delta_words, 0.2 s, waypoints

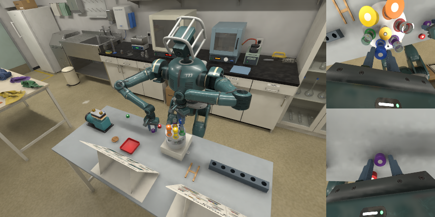R -155 921 886, -1 100 0, -97 -1 23, 41. L 58 698 735, 0 100 0, -51 0 86, 30. Base. Camera 943, -5 63 78, 100 8 0

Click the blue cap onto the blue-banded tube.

R down 6 tipaway 0 L right 0 close 29 B500500500
